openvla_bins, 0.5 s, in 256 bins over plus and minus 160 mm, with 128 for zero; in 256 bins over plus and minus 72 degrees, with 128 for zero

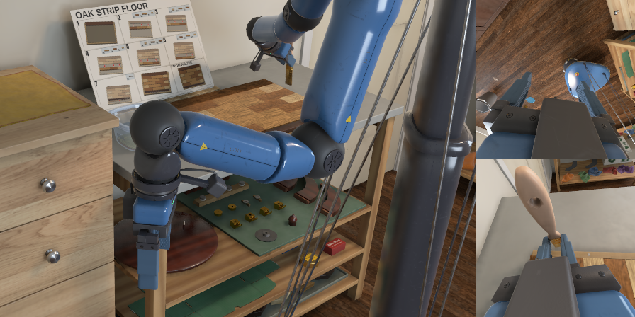R 161 -318 2217, 45 30 84, 78 33 -53, 22. L -127 156 1043, -7 89 45, 7 -45 89, 94. Base. Camera 1626, 7 -89 -45

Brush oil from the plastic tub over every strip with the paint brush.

73 140 102 124 126 131 0 128 128 128 128 128 128 255 128 128 128
